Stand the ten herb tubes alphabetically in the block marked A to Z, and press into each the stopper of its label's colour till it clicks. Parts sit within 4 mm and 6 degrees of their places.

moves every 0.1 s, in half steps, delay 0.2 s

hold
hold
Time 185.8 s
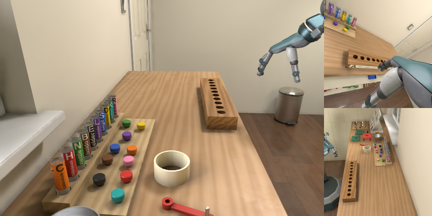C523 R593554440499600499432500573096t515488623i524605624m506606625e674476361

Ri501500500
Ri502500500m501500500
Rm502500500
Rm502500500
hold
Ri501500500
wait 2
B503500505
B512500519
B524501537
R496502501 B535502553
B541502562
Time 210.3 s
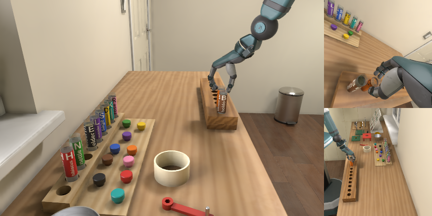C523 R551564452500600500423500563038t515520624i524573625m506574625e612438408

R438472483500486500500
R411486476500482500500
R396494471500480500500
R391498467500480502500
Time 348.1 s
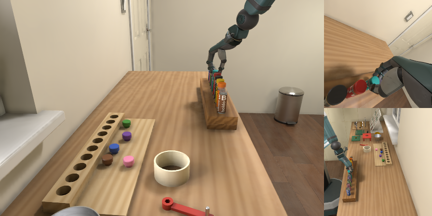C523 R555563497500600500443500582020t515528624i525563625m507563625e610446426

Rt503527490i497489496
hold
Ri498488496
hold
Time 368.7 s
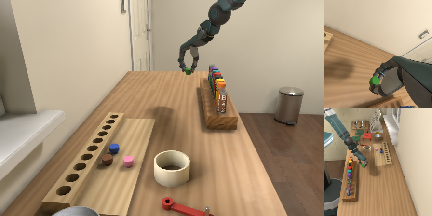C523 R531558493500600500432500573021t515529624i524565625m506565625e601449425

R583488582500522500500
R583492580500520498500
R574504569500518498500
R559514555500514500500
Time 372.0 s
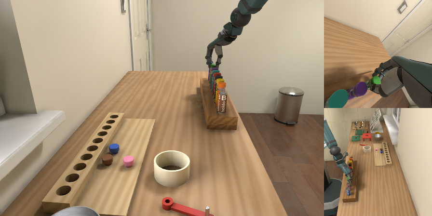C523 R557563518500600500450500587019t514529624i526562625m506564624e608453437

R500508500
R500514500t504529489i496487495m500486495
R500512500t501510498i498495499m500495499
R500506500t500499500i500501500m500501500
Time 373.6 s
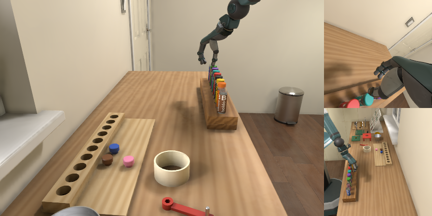C523 R544556495500600501436500577037t515520624i524573625m506573625e607446423

R440520401498478500500
R440520401498478500500
R440520399500476500500
R438522398500476502500
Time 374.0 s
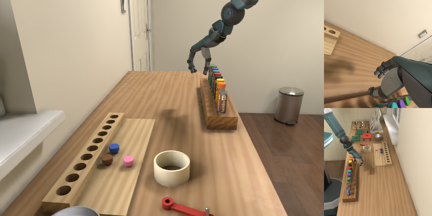C523 R530561472501600500423500564037t515520624i524573625m506573625e603445417

R438524398500476502500
R440524399498476500500
R440524399498476500500
R440524399500476502500
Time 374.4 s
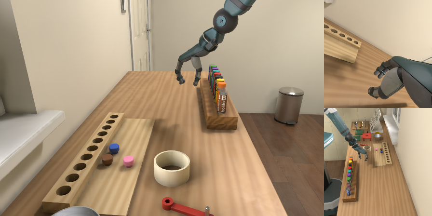C523 R520565454501600500414500551037t515521624i524573625m506573625e596446412

R442524399500478502500
R442524399498478501500
R442524399498478500500
R440524399500476500500
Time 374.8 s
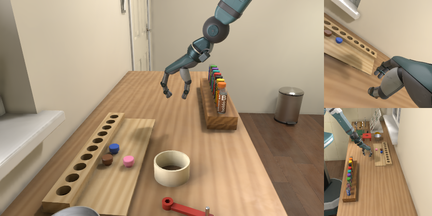C523 R508570433500600500407500536037t515521624i524573625m506573625e588449406

R442526399500478500500
R443526397500478502500
R442524399500480502500
R442524399500480502500
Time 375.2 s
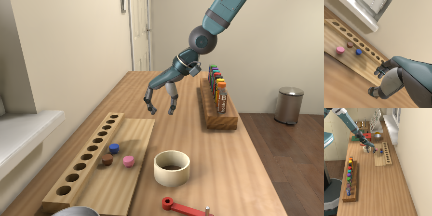C523 R496576413501600500402500519037t515521624i524573625m506573625e580455399

R442524399500480500500
R446522402500482500500
R451520412498484501500
R458518426500488502500
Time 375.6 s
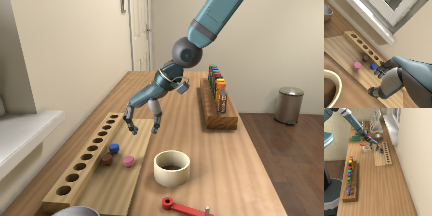C523 R484581392501600500400501505037t515521624i524573625m506573625e572462391

R472518448500492502500
R483514467500494502500
R492506484
R498502493
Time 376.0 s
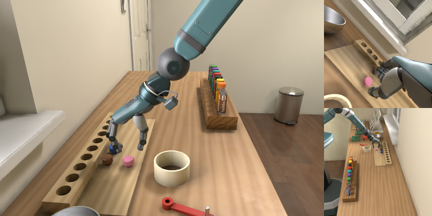C523 R478584381500600500400500498037t515521624i524573625m506573625e567468386

hold
hold
R502512500
R502524500
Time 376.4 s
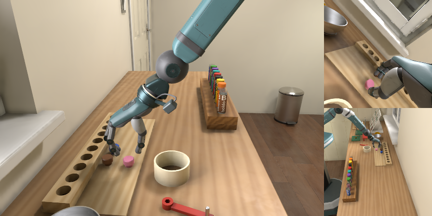C523 R477585380500600500400500497037t515521624i524573625m506573625e567468386

R500530500
R500528500t500505500i500495500m500495500
R500518500
R502510500t500505500i500495500m500495500
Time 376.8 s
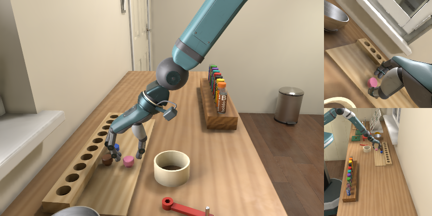C523 R477590380500600500400500497035t515522624i524572625m506572625e565471386

Rt500505500i500495500m500495500
R500502500t500504500i500495500m500495500
Rt500499500i500497500m500495500
Rt500504499m500499499
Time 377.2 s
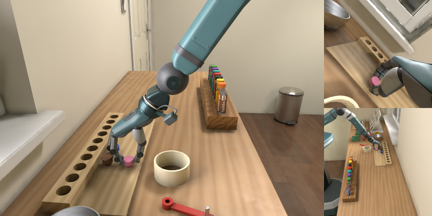C523 R477592380500600500400500497024t515526625i524565626m506565626e564472386

Rt501511497i499496499m500497498
R500494500t502518495i499494498m500495497
R500486500i499493498m500494498
R502468500i499492498m500492498
R503452505t501515496
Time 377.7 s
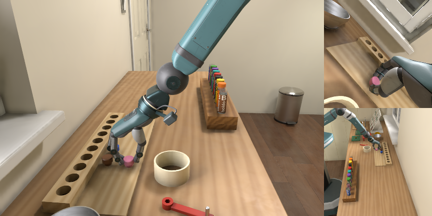C523 R477591380500600500400500497022t515528624i524565626m506565625e564471386

R509444523500504500500m500492497
R519446548500510498500
R530454573500514498500
R535462593500518500500
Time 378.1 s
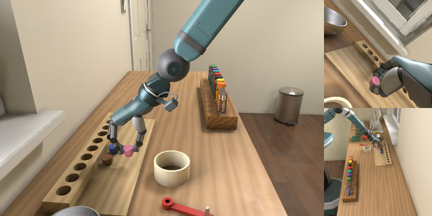C523 R479581383500600500400500499021t515528624i524564626m506565625e570464388

R538470604500520500500
R540472606500520500500
R539476608500520498500
R541478609500520498500
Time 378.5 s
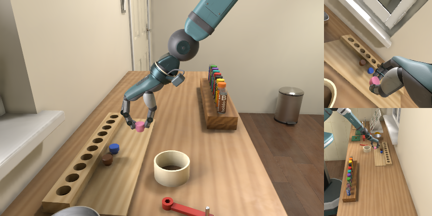C523 R486573402500600500401500513021t515528624i524564626m506565625e577456396

R541478609500522500500
R543478609500522500500
R544480607500522498500
R544480607500522498500
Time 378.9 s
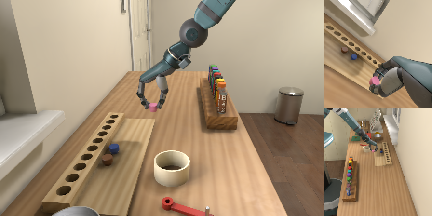C523 R496568427500600500405500530021t515528624i524564626m506565625e584452404

R546480608500522500500
R548480608502522500500
R550480609502522500500
R550482607500522498500
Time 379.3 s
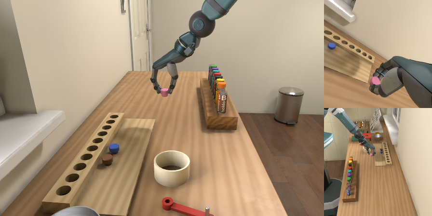C523 R503564446500600499410500543021t515528624i524564626m506565625e589450411

R551484605500522498500
R552482607502522500500
R554482606502522500500
R557484603500520498500
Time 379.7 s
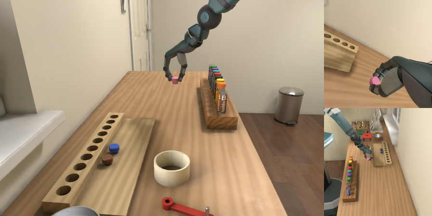C523 R513560468500600499418500557021t515528624i524564626m506565625e595449418

R560486601500520498500
R562486602500520500500
R564486600502522500500
R565488598502520500500
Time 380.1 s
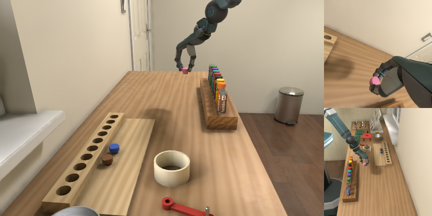C523 R525557489500600500428500569021t515528624i524564626m506565625e599450425

R569492597500520500500
R572494594500520500500
R575498590500520500500
R578502585502518500500
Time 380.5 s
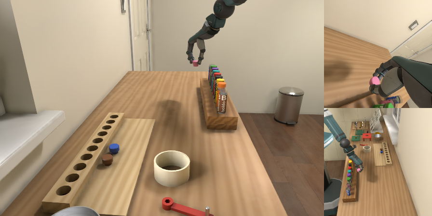C523 R538555510500600499440500580021t515528624i524564626m506565625e604452432

R574510569502516500500
R565516553500514500500
R545520534500510500500
R526522519
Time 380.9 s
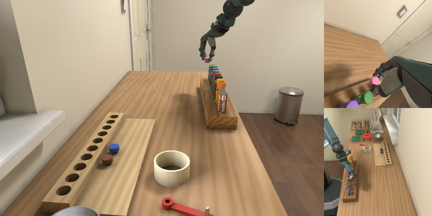C523 R554557527500600500452500588021t515528624i524564626m506565625e608455439

R513514507
hold
hold
R500500500500500500500
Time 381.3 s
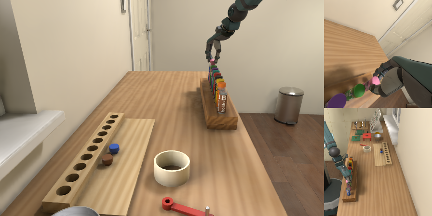C523 R558560529500600500453500588021t515528624i524564626m506565625e608457441

hold
R500506500
R498510500
R498516500
R500516500
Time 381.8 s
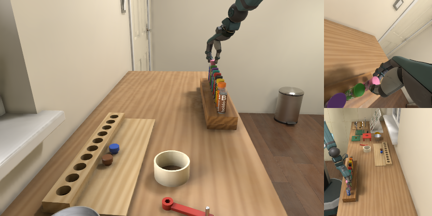C523 R558561529500600500453500589021t515528624i524564626m506565625e608457442

R500510500
hold
hold
hold
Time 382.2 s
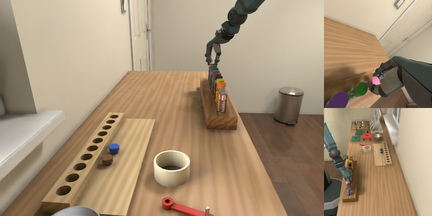C523 R558563529500600500453500588021t515528624i524564626m506565625e608458442

R500508500t503525492i498487495m499488495
R500514500t505537484i497481492m499482491
R500518500t505537483i497481492
R500524498t505538483i497481493m500482492
R500528498
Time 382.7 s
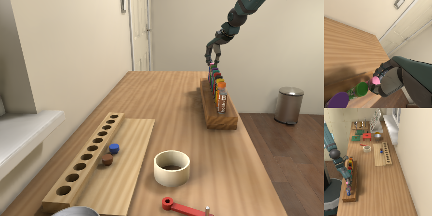C523 R557564529500600500453500588019t515529624i524563625m506564624e607459443

R500530498
hold
R500526498
R502508499
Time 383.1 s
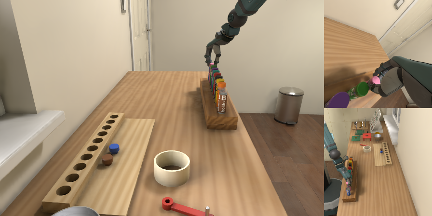C523 R557564529499600501453499589019t516529624i525563625m507564624e607459443

R502490499
R500488500
hold
hold
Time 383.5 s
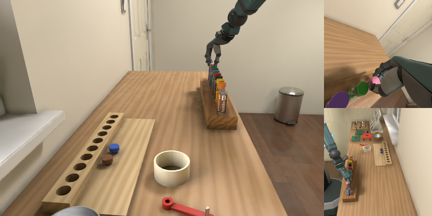C523 R558563529500600500453500589019t516529624i525563625m507564625e608458442

hold
R500506500
R500510500t503530488i497486495m499486494
R500510500t501510497i499495498m500495498
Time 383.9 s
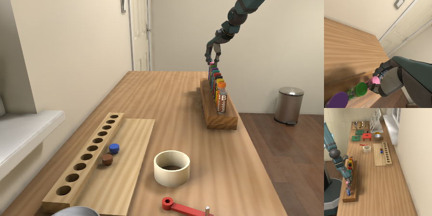C523 R558563529500600500453500588019t516529624i525563625m507564625e608458442

R500506500t500499500i500501500m500501500
Rt500497500i500503500m500503500
R500498500t500499500i500501500m500501500
R500480500t500498500i500503500m500503500
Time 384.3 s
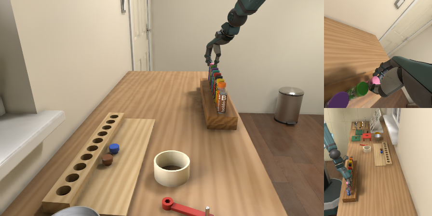C523 R558564529500600500453500588024t516526624i525565625m507566625e607459443

R497462495t500493500i500507500m500507500
R480464471500494500500i499506500m500507500
R460478445500488500500t500496500m500503500
R446492425500484500500
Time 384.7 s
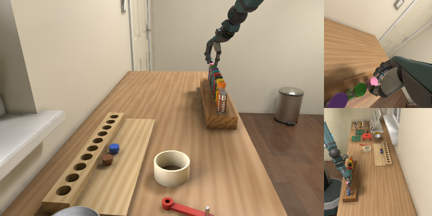C523 R557559528500600500453500588033t516522624i525570625m507571625e608456440

R438502415500482500500t500501500
R435506410500482500500
R434508410500482500500
R434510408498480500500
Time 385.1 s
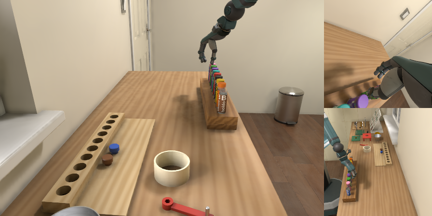C523 R544558510500600501441500581037t516521624i524572625m507573625e605451432

R434510410498480500500
R432510407500480500500
R434512408500480500500
R432512407500478500500
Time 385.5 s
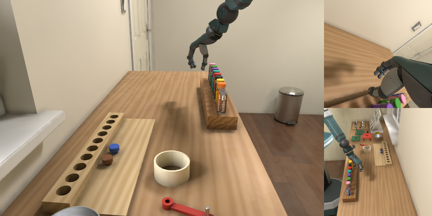C523 R531560491500600500430500571036t516521624i524572625m507573625e600450425

R432512407500478500500
R432512407500480500500
R434512408498480501500
R434514408498480500500
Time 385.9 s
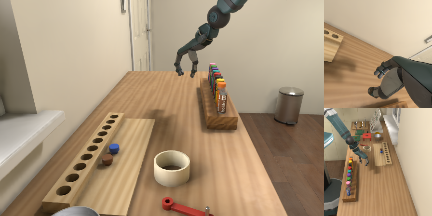C523 R519562474500600501421500561036t516521624i524572625m507573625e595450419

R434514406500478500500
R434512406500478502500
R436512406500480502500
R436514406500480502500
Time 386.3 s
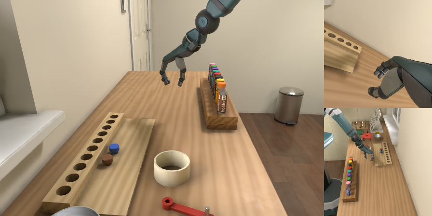C523 R506565455500600500412500547036t516521624i524572625m507573625e588452413

R434514408501480504500
R436514408501480504500
R436514408501480504500
R436516406501480504500
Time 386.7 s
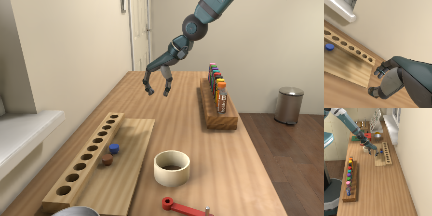C523 R492568436499600501406499534036t516521624i524572625m507573625e581456407

R436514406501482504500
R436514406499482504500
R438516409499484504500
R438518409499484504500
